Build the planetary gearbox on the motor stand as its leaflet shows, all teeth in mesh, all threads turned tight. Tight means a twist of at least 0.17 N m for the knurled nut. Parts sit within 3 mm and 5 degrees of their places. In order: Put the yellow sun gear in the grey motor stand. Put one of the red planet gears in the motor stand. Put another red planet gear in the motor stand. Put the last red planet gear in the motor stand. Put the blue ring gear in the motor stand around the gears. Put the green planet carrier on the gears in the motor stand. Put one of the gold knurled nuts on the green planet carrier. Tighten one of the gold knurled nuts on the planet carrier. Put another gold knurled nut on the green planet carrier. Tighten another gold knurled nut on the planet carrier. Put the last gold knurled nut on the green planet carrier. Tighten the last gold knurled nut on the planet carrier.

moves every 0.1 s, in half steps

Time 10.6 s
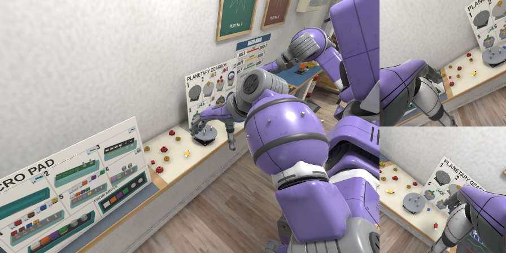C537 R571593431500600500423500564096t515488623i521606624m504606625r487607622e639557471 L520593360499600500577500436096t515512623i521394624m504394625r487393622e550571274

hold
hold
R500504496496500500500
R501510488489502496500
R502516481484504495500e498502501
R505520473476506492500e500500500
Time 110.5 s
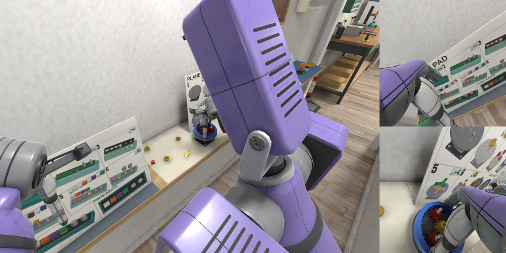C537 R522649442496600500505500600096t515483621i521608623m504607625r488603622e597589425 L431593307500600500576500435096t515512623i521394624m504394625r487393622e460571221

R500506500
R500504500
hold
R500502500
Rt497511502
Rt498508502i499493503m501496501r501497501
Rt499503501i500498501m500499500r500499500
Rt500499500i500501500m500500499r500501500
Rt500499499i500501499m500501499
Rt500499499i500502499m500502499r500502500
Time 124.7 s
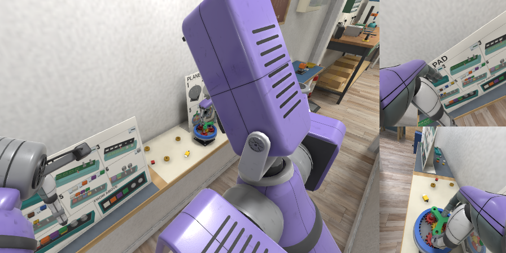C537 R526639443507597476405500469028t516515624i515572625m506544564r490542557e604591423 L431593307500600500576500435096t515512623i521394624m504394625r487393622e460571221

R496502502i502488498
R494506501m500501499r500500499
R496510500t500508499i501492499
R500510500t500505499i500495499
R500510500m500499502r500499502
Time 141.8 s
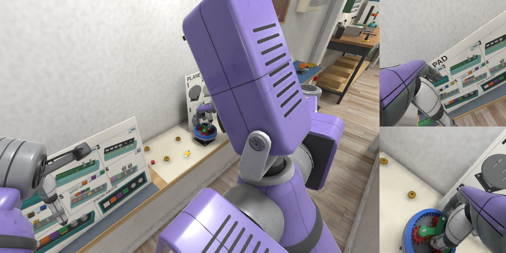C537 R520645445500600500426500567033t515513625i515579626m506543574r490540566e613591418 L431593307500600500576500435096t515512623i521394624m504394625r487393622e460571221

Rt500504500i500495500
Ri500495500
Rt500504500i500495500
Rt500502499i500498499
Rt500506499i500494499m500500499r500500499
Rt500511498i501490498m500500497r500500497
Rt500512498i501489498
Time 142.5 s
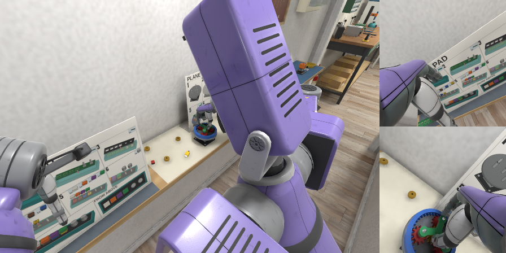C537 R520645445500600500426500567027t515516624i515574625m506543573r490541565e613591418 L431593307500600500576500435096t515512623i521394624m504394625r487393622e460571221

Rt500512498i501488498m500500497r500500497
Rm500500497r500500497
Rm500500497
Rm500500497r500500497
hold
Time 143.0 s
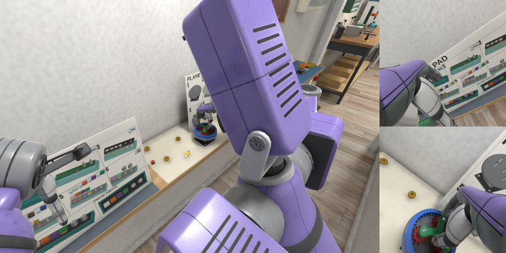C537 R520645445500600500426500567027t515517624i515574625m506544568r490541560e613591418 L431593307500600500576500435096t515512623i521394624m504394625r487393622e460571221

R500502500m500500497r500501497
R500504500503498501500
R500506500
R499504503501500502500m500501498r500501498
R497504504
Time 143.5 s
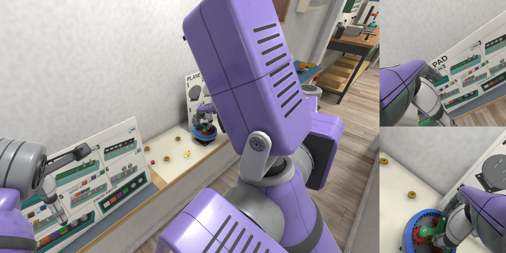C537 R519646445499600501426499567027t515516624i515573625m506544564r490542556e613592418 L431593307500600500576500435096t515512623i521394624m504394625r487393622e460571221

hold
R501504502
R505504497
R506504495
hold
R503504501
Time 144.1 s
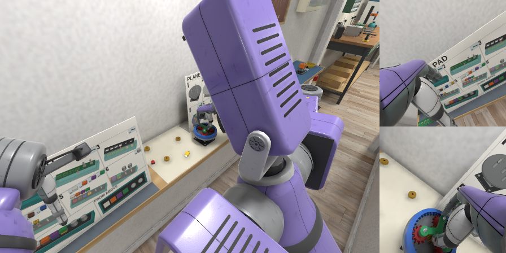C537 R520646444499600501426498567027t515518624i515574625m506545564r490542556e614591418 L431593307500600500576500435096t515512623i521394624m504394625r487393622e460571221

R502504504
R503504505
hold
R501504502
R497504499
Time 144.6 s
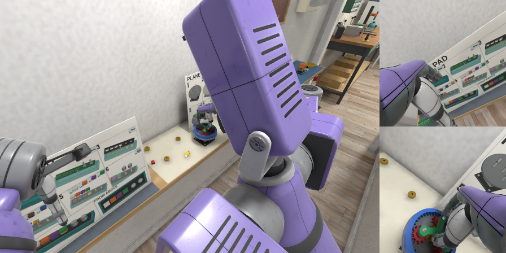C537 R520646445499600501426498567027t516517624i515574625m506545564r490542556e613592418 L431593307500600500576500435096t515512623i521394624m504394625r487393622e460571221

R496504497
R496504497
R500504500500506500500
R504504503500518500500
R504504504500520500500
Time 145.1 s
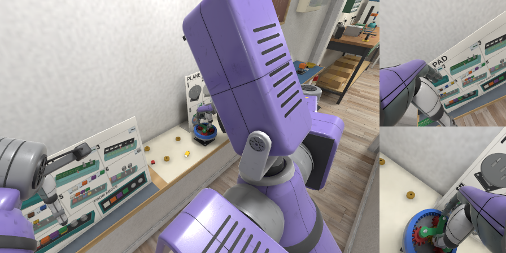C537 R519646445499600501430498571027t514517624i515574625m506545564r490542556e613592418 L431593307500600500576500435096t515512623i521394624m504394625r487393622e460571221

hold
R501504502499492498500
R499504498499470498500
R499504498500466500500t503512499m500501499r499501500
R500504500501480502500
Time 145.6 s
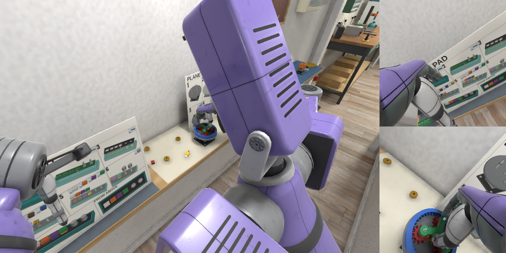C537 R519646444499600501422499562027t516517624i515573625m506545563r490543556e614592418 L431593307500600500576500435096t515512623i521394624m504394625r487393622e460571221

R501504502500502500500t499511499
R501504502500526500500
R501504502500530500500
R504504503500518500500
R501504502500498500500
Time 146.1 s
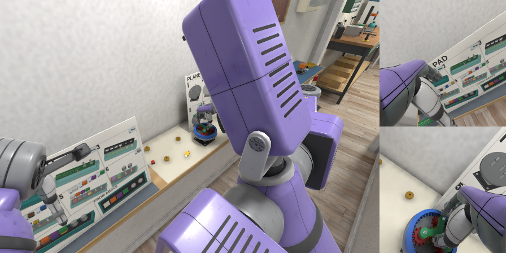C537 R519646445499600501430498572028t514517624i515573625m506546563r489543556e613592418 L431593307500600500576500435096t515512623i521394624m504394625r487393622e460571221

R500506500500478500500
R500504500500476500500
R500504500500486500500
R500504500500502500500
R503504501500518500500
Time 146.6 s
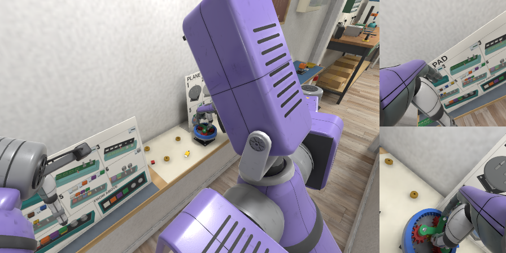C537 R519646444499600501423498564028t517517624i515573625m506546563r489543556e614592418 L431593307500600500576500435096t515512623i521394624m504394625r487393622e460571221

R504504503500520500500
hold
R501504502500502500500
R500504500499494498500
R500504500499492498500
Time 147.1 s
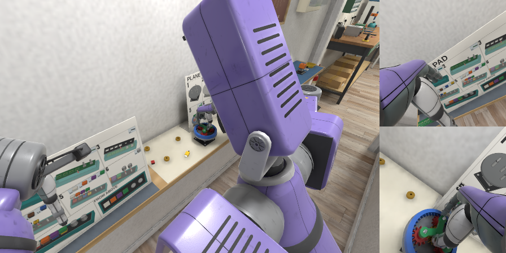C537 R519646444499600501427499569028t515517624i515573625m506546563r489543556e613592418 L431593307500600500576500435096t515512623i521394624m504394625r487393622e460571221

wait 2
Rt500509499i501492499
Rt500503500i500497500
Rt500499500i500501500
Rt500499500i500501500
Rt500498500i500502500
R501502502t500498500i500502500
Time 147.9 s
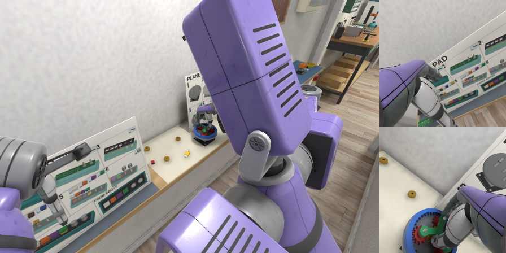C537 R519646445499600501426499567031t516515624i515575625m506546563r489543556e613592418 L431593307500600500576500435096t515512623i521394624m504394625r487393622e460571221

Rt500494500i500507500m500499502r500499502
Rm500499505r500499505
Rt500497500m500500506
Rt500501500m500500506r501499505
Rm500500506r501499505
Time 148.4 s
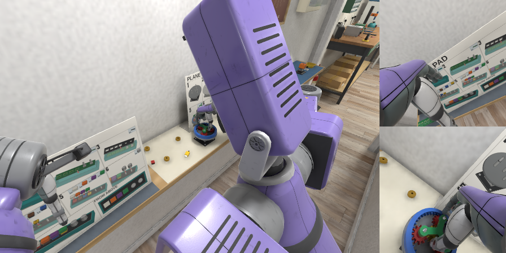C537 R520646445499600501426499567039t515510624i515582625m506545569r490542561e613592418 L431593307500600500576500435096t515512623i521394624m504394625r487393622e460571221

Rm500499505
Rr500499503
Rr500499502
hold
R500496500t499502500i500497500m500500501
R500478500t499505500i500495500
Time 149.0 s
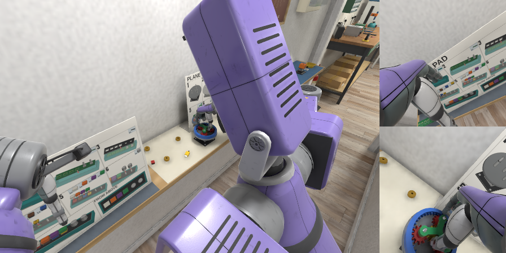C537 R520646445499600501426499567036t515512624i515581625m506544574r490540566e613592418 L431593307500600500576500435096t515512623i521394624m504394625r487393622e460571221

R496456497i500495500
R478436495t500504500i500495500
R451432491500502500500t500504500i500496500
R415454486499504498500t500504500
R390486481499506498500t500501500
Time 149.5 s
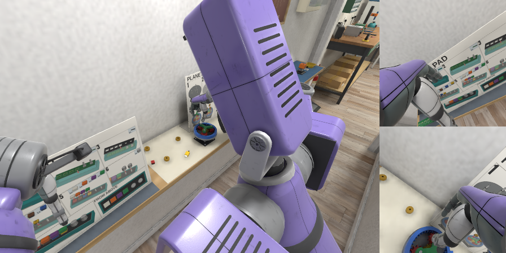C537 R510632443499600501427499568026t515518624i515574625m506544575r490540566e603591423 L431593307499600500576500435096t515512623i521394624m504394625r487393622e460570221

R392522480499506498500t501505499i501494499m500500499r500500499
R412548483500506500500t500502500i500499500m499500500r499500500e411518519
R441570489500504500500t500503500i500497500m500500499r499500500e440520510
R469578495t500499500i499502500m500500501r500500501
R487572497t500499500
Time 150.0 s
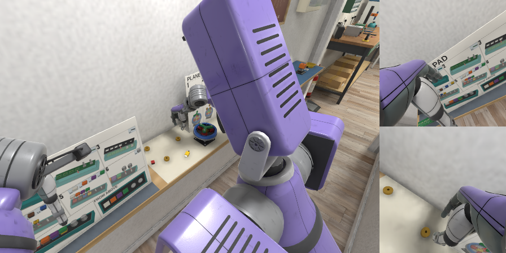C537 R489645439501600500430501571021t515521624i515571625m506544574r489540566e582597428 L431594307500600500576500435096t515512623i521394624m504394625r487393622e460571221

R497552499i500502500
R500526500
Rm500500499
hold
hold
R502518499
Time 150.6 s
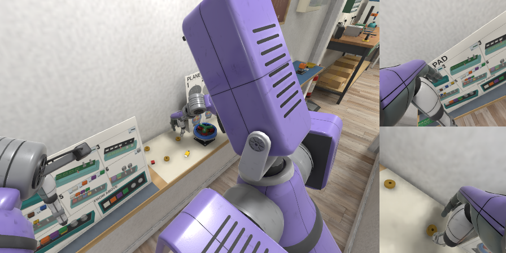C537 R489652439500600500430500571023t515520624i515573625m506544574r490540566e582600428 L431593307500600500576500435096t515512623i521394624m504394625r487393622e460571221

R504534498
R502542499
R500538500
R500528500
R500518500
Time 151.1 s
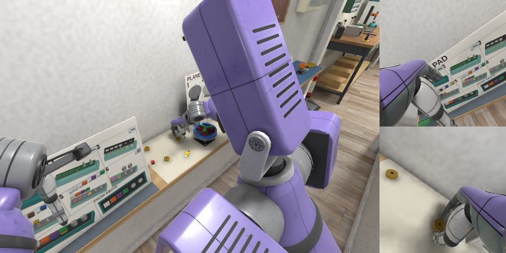C537 R489661439500600500430500571023t515520624i515573625m506544574r490540566e582603427 L431593307500600500576500435096t515512623i521394624m504394625r487393622e460571221

R500508500
hold
hold
Rt500503500i500498500
Rt500505500i500496500
Ri500496500
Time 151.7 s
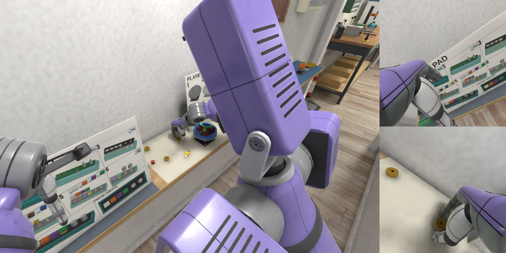C537 R489662439500600500430500571019t515524624i515571625m506544574r490540566e582604427 L431593307500600500576500435096t515512623i521394624m504394625r487393622e460571221

Rt500504500i500496500
Rt500504500i500496500
Ri500496500
Rt500504500i500495500
Rt500504500i500495500
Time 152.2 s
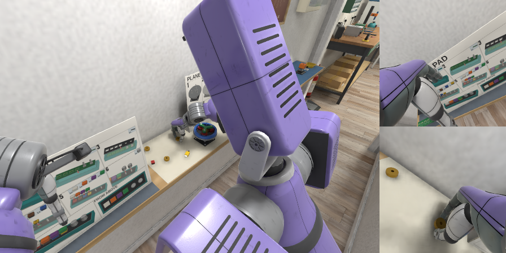C537 R489662439500600500430500571012t515528624i515566626m506544574r490540566e582604427 L431593307500600500576500435096t515512623i521394624m504394625r487393622e460571221

Rt500504500i499500500
Rt500503499i500496499r500500499
R500502500t501507498i501492498m500500498r500500497
Rt501510497i502488497m500500497
Rm500500497r500500497
Rt501511497i502488496m500500497r500500497
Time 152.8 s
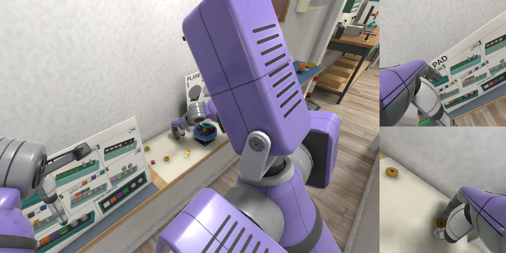C537 R489662439500600500430500571010t515530624i515564625m506544571r490540563e582604427 L431593307500600500576500435096t515512623i521394624m504394625r487393622e460571221

Rm500500497
Rm500500497r500500497
Ri501489497m500500497r500500497
R500496500
R500476500m500500497r500501497
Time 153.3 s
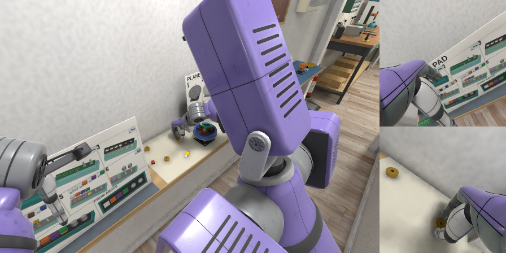C537 R489662439500600500430500571010t515530624i515564625m507544567r490540559e582604427 L431593307500600500576500435096t515512623i521394624m504394625r487393622e460571221

R500452500e504476503
R500426500m500500497e504466504
R504410500t500511497i502488497m500501498r500501499e506464504
R517404503
R530412503500494500500
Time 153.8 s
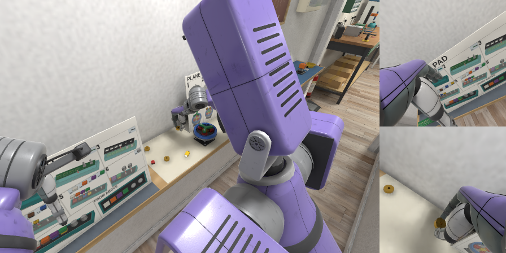C537 R490643439500600500430500571010t515530624i515564625m507545563r490542556e584596428 L431593307500600500576500435096t515512623i521394624m504394625r487393622e460570221

R535438503500470500500m500500499r500501499
R531466505500442500500
R529482506499428498500
R532488506500424500500
R537490506498424501500
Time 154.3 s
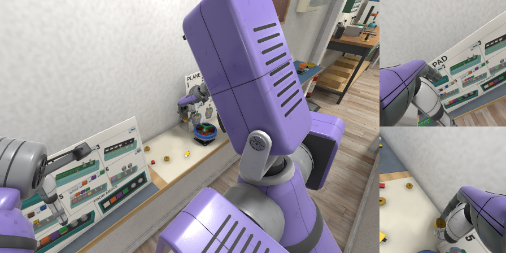C537 R499633440500600501404500529010t515530624i515564625m507545562r490543555e596592425 L431593307500600500576500435096t515512623i521394624m504394625r487393622e460571221

R541492506498426501500
R544496507500426500500
R548500507500424500500
R547502506498424501500e493496504
R548502507497424499500e481496507
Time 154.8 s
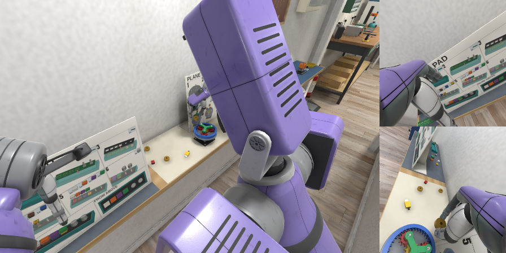C537 R511632441499600500408499461010t515530624i515564625m507545562r490543555e599592424 L431593307500600500576500435096t515512623i521394624m504394625r487393622e460571221

R548500507499424498500e470502511
R547500506501424497500
R545504505501424497500
R543508506499424498500
R538514506499430498500
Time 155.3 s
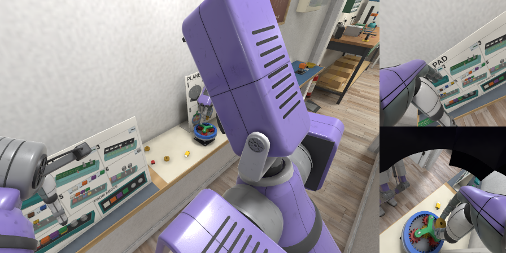C537 R524632443499600500454499411010t514530624i515564625m507545562r490543555e591593427 L431593307500600500576500435096t515512623i521394624m504394625r487393622e460571221

R536520505501438497500
R526532503501464497500
R516538501500486496500
R510526502501498497500
R503510501t502511497
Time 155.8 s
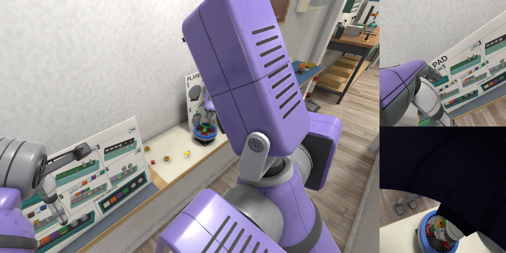C537 R530639444500600500482500402010t514530624i515564625m507545562r490543555e589596427 L431593307500600500576500435096t515512623i521394624m504394625r487393622e460571221

hold
hold
R499504498501500497500
R499506498
R500508500501500497500
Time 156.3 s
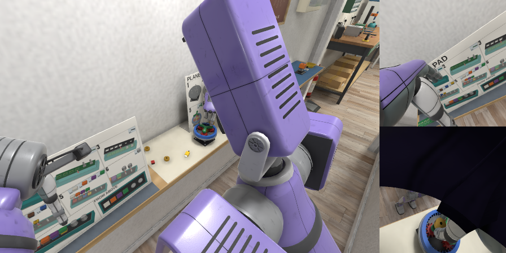C537 R530640444501600500482500402010t515530624i515564625m507545562r490543555e589596427 L431593307500600500576500435096t515512623i521394624m504394625r487393622e460571221

R500510500
R500510500
R500510500
hold
hold
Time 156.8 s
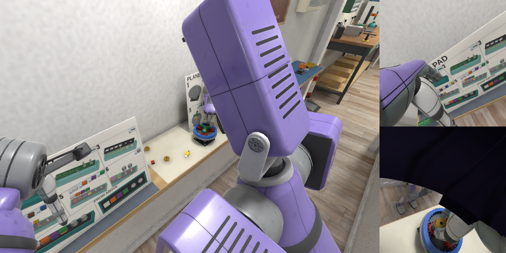C537 R530642444501600501482501402010t515530624i515564625m507545562r490543555e588597427 L431593307500600500576500435096t515512623i521394624m504394625r487393622e460571221

R500502500500518500500t502513497i502487496
R500502500500542500500t502514496i502486496e536492491
R501502502500572500500
R501502502500596500500
R503502501500608500500
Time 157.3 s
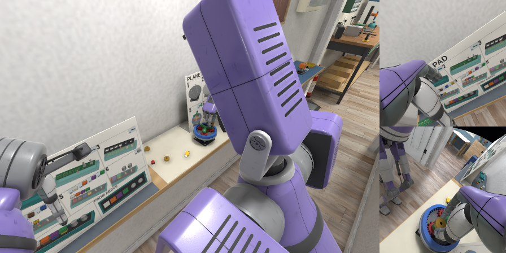C537 R529642444502600500439501421010t515530624i516564625m507545562r490543555e600595424 L431594307500600500576500435096t515512623i521394624m504394625r487393622e460570221

R503502501501612502500
R501502502501612502500
R502502499499608503500
R502502499499600503500
R500502500501592502500
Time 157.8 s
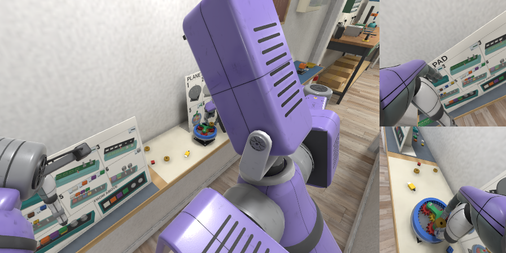C537 R530642444501600499400502509010t515530624i515564625m507545562r490543555e620589414 L431593307500600500576500435096t515512623i521394624m504394625r487393622e460570221

R500502500500588500500
R501502497500588500500
R501504497500588500500
R499504498500598500500
R500502500500606500500
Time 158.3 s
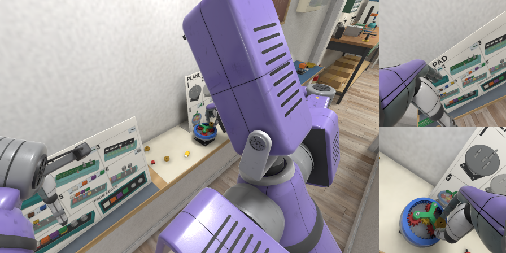C537 R530642444500600498440502580010t515530624i515564625m507545562r490543555e620589414 L431593307500600500576500435096t515512623i521394624m504394625r487393622e460570221

R500502500502608499500e427526547
R500502500502608499500
R499502498501610497500
R499504498499606498500
R497504499498592496500e411498528
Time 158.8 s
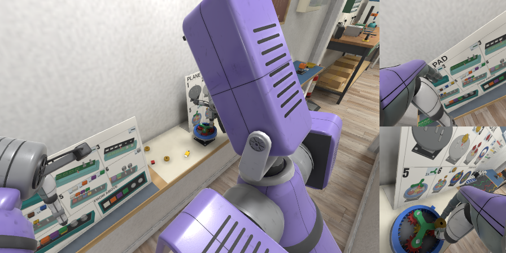C537 R530642444497600499535502594010t514530624i515564625m507545562r490543555e598596425 L431593307499600500576500435096t515512623i521394624m504394625r487393622e460570221

R497502499500574496500e427460520
R499502498501564497500e444442514
R500502500499570498500e446440509
R500502500497588499500e434450506
R498502501499584498500e445460502
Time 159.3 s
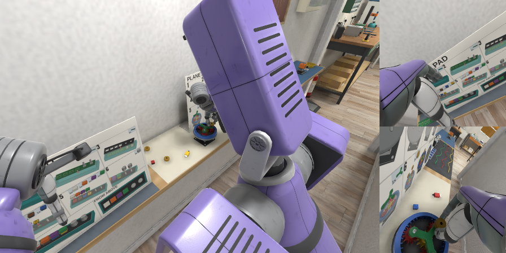C537 R530642443498600500587502549010t515530624i515564625m507545562r490543555e582583428 L431593307499600500576500435096t515512623i521394624m504394625r487393622e460570221

R498500501499548498500
hold
R500502500
R500502500500500500500
hold
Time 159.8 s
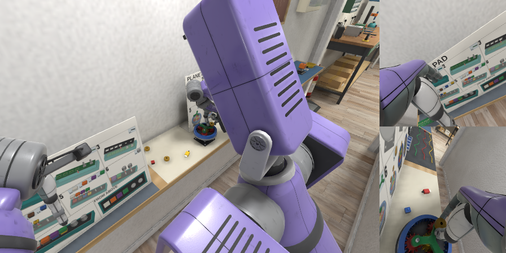C537 R530642443499600501596501529010t514530624i515564625m507545562r490543555e578581428 L431593307500600500576500435096t515512623i521394624m504394625r487393622e460570221

hold
R500502500500494500500t502508498i501492498
R500502500500486500500t500501500i500499500e502488499
R500502500500470500500t500499500i500501500
R500502500500452500500t500499500i500502500e521488498
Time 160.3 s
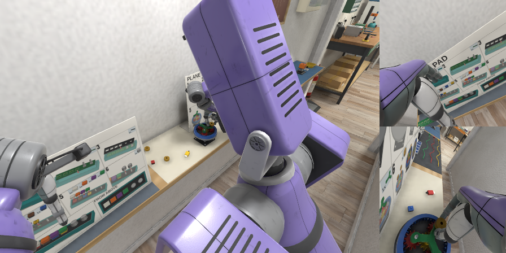C537 R530642443499600501590501544012t515528624i515566626m507545562r490543555e579580428 L431593307500600500576500435096t515512623i521394624m504394625r487393622e460571221

R501502502499424498500t499498500i500502500
R501500502499398498500t499497500i500502500
R500500500500386500500t500496500i500503500
R500498500500384500500
R502500499500384500500m500499505r500498504
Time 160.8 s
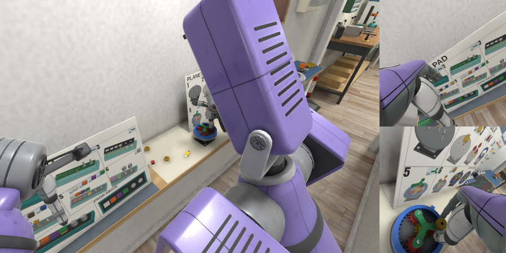C537 R530642444500600499516501599018t514524624i515569626m507545562r490543555e597582425 L431593307500600500576500435096t515512623i521394624m504394625r487393622e460570221

R502500499500384500500m500498507r500497506
R500498500501386502500m500499509r500498508
R500498500501388502500
R501498502499396503500m500500502r500500504e561530456
R502498504499404503500m499500502r500500503
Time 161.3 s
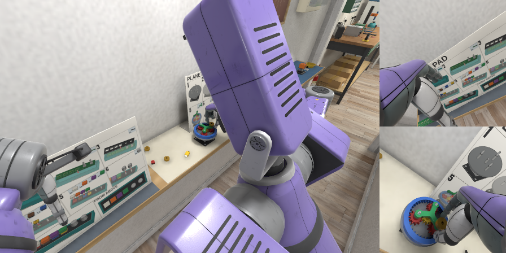C537 R530642443502600500425501566018t514524624i515570626m507543572r490540564e621591413 L431594307500600500576500435096t515512623i521394624m504394625r487393622e460571221

R501498502499408503500m499500502
R501498502499410503500
R499498503499412503500m500501502
R499500503498408501500
R499500503498404501500
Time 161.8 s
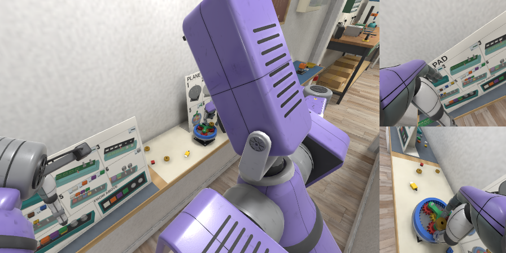C537 R530642443501600500400501497018t514524624i515570626m506543574r490540566e619590414 L431593307499600500576500435096t515512623i521394624m504394625r487393622e460571221

R498498501498396501500e434470542 Le500500500
R498498501500390500500
R499498503501386502500
R500502500500384500500e395472541
R499500498499410498500
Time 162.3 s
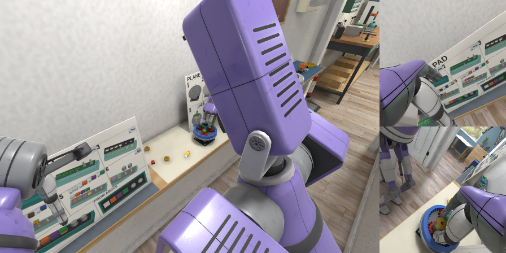C537 R530642444499600500459499409018t514524624i515570626m506544574r490540566e597583425 L431593307499600500576500435096t515512623i521394624m504394625r487393622e460571221

R498498501501456497500
R502500499501488497500
hold
hold
Rt501505500i500494500
hold
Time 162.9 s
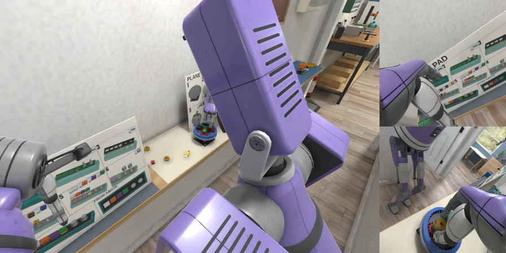C537 R530642444500600500469500405017t515524624i515569626m506544574r490540566e591582426 L431593307500600500576500435096t515512623i521394624m504394625r487393622e460571221

Ri500493499
Rt500504500i500493499
Rt500502500i500495499
Rt500507498i501490497m500500498r500500498
Rt501513496i502486495m500500497r500500497
Rt501514496i502485495m500500497
R501502502500524500500t501514496i503485495m500500497r500500497
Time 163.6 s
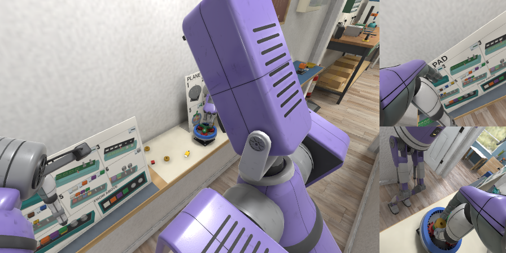C537 R530642443500600500467500406010t515529624i515563625m506544572r490540563e591582426 L431593307500600500576500435096t515512623i521394624m504394625r487393622e460571221

R503500501500568500500m500500497r500500497
R503500501500598500500m500500497
R503500501501606502500m500500497r500500497
R503500501501608502500
R502500499500606500500t504512497m500500497r500501497
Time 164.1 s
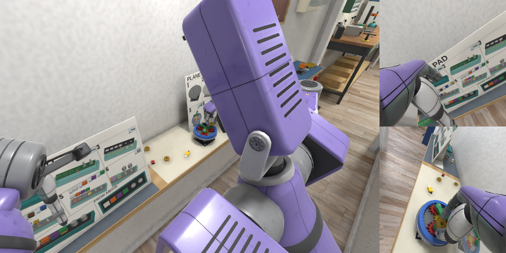C537 R530642444501600500406501466009t513530624i516564625m506544567r490540559e612587419 L431593307500600500576500435096t515512623i521394624m504394625r487393622e460571221

R502500499499604503500
R502500499499598503500m500500497r500501498
R502500499501592502500
R502500499500590500500t504512497m500501498r500501499e515510486
R502500499500594500500
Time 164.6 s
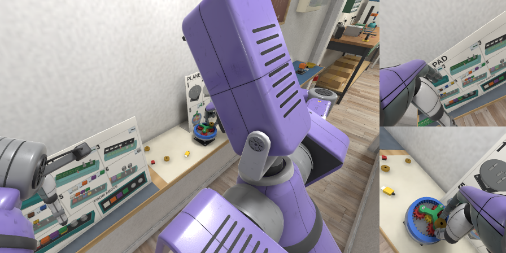C537 R530642444500600499415501552010t514530624i516564625m506545564r490542557e623592411 L431594307500600500576500435096t515512623i521394624m504394625r487393622e460571221

R502502499500594500500
R499502498500598500500
R499500498502604499500e437470544
R499500498502610499500e414456551 Le500498500
R499502498501608497500
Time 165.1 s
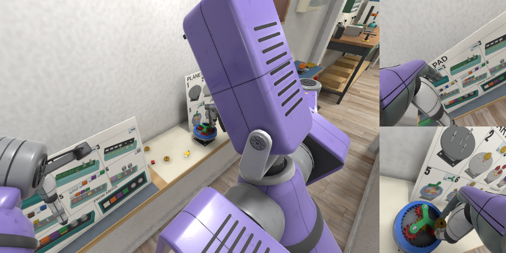C537 R530642444499600499491501600010t515529624i516564625m506545563r490542556e611586419 L431594307500600500576500435096t515512623i521394624m504394625r487393622e460570221

R500500500501610497500
R500500500501612497500e387468533
R500500500501612497500
R499500498499608498500t504514496i501486496m500500499r500501499
R497500499499608498500e419482509 Le500500500
